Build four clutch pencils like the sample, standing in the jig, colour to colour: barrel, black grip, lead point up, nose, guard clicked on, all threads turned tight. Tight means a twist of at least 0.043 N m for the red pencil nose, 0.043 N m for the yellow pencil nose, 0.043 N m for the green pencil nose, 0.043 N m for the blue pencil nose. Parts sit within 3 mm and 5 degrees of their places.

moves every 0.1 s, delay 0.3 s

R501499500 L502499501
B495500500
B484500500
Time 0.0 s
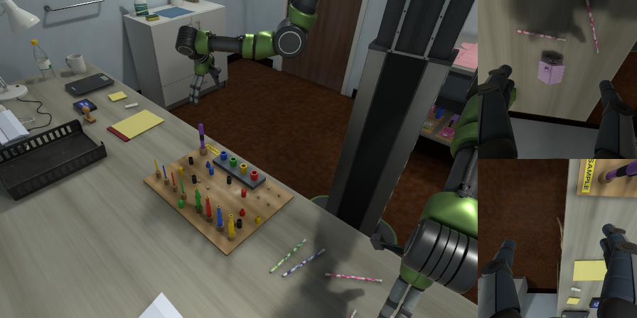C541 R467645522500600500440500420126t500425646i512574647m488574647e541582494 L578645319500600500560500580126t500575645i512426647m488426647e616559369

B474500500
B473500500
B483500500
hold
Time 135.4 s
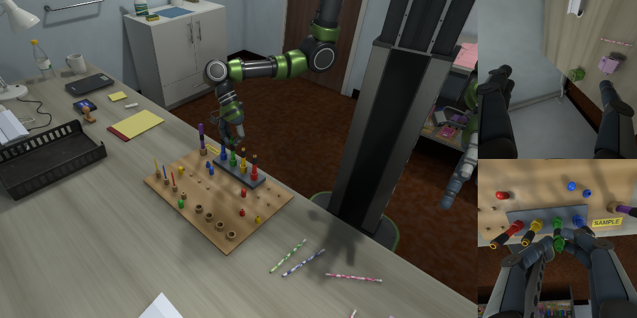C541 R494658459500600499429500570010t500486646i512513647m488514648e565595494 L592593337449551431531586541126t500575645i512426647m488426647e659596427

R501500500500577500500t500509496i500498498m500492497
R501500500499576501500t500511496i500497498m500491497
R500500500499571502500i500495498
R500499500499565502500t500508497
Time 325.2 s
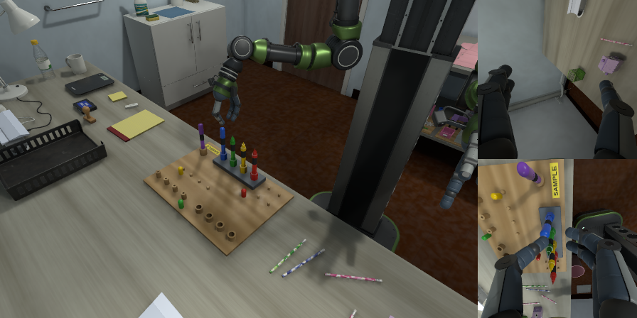C541 R489643472500600499568501573025t500478646i512520646m488520647e586595499 L593592337449551431531586541126t500575645i512426647m488426647e659596426

R449514476500489500500t500503499m500497499
R445520475500489500500t500506498i500496499m500495498
R447525475500489500500t500501500i500499500m500499500
R449529477500489501500t500503499i500497499m500497499
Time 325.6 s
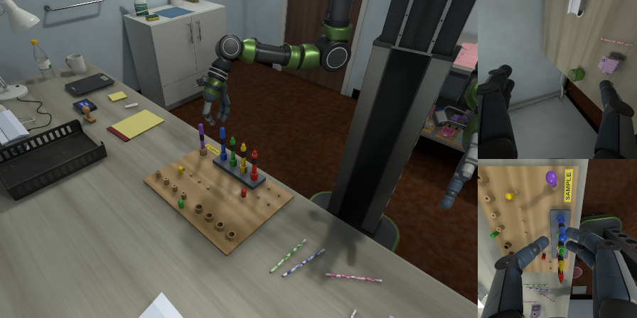C541 R479643467500600499562500578023t500479645i512520646m488519647e576596497 L593592337449551431531586541126t500575645i512426647m488426647e659596426

R453534478500489501500t500499500i500499500m500500501
R457540480500490501500t500503499i500497499m500498499
R465546483500492501500t500498501i500501501m500501501
R473551487500494501500t500501500i500499500m500499500
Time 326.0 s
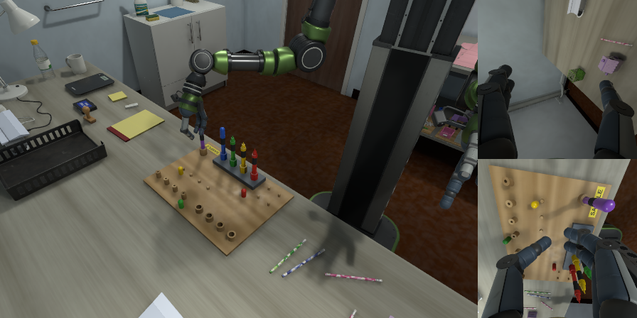C541 R460652459501600500551500586017t500483644i512518646m488516646e555594493 L592592337449551431531586541126t500575645i512426647m488426647e659596427

R482548492500496501500t500504499i500497499m500497499
R491539496t500499501i500500501m500501500
R498525499i500501501
R501512500m500503501
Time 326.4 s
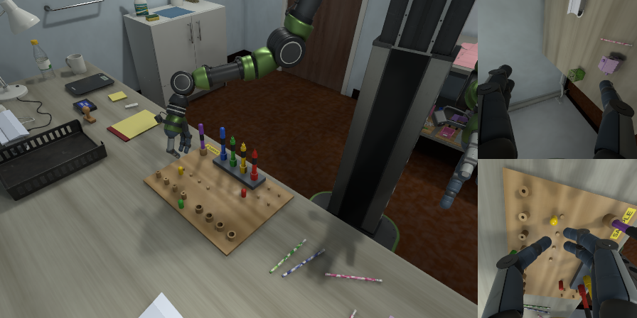C541 R448668453501600500543499590016t500483645i512517646m488516646e537588488 L593592337449551431531586541126t500575645i512426647m488426647e659596427

hold
hold
hold
R502501500
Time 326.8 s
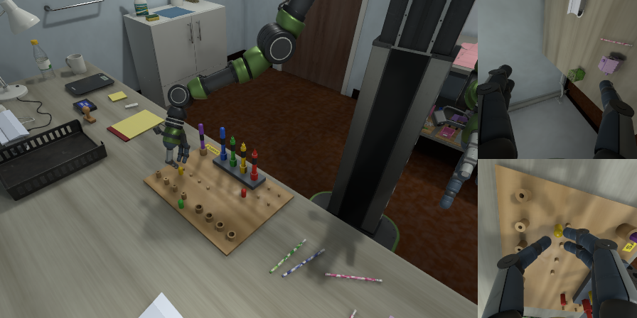C541 R446677452500600500542500591018t500482645i512517647m488517646e529584486 L593592337449551431531586541126t500575645i512426647m488426647e659596427

R501507500499500500500
R501514500
R501516500
R501515500
R501511500
